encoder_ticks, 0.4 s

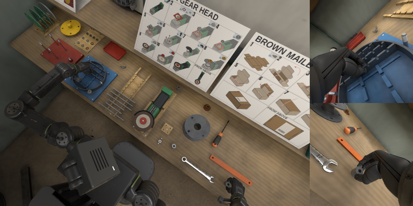R joints 119 121 -109 108 89 -65 -17, 331 -552 53, 0 0 -100, 100 8 0, 17, tips 13 23 104, 20 54 105, 5 52 105, -8 36 47, -18 35 42. L joints 109 106 -112 110 81 -48 7, 421 500 47, 8 -2 -100, -100 0 -8, 0, tips 13 -34 104, 20 -45 105, 5 -45 105, -9 -36 47, -18 -35 43. Torso joints 613. Base. Camera 190 -158 1013, 29 18 -94, 57 -82 2
3404,3422,813,3279,3057,1304,1855,17,13,23,104,20,54,105,5,52,105,-8,36,47,-18,35,42,3292,3257,779,3301,2967,1507,2123,0,13,-34,104,20,-45,105,5,-45,105,-9,-36,47,-18,-35,43,613,0,0,2048

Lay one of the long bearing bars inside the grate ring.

3404,3422,812,3280,3056,1305,1855,2,15,43,97,18,43,101,5,43,101,-8,36,47,-18,35,42,3321,3260,747,3301,2957,1508,2124,0,19,-69,82,15,-24,94,4,-27,93,-9,-36,47,-18,-35,43,613,0,0,2048
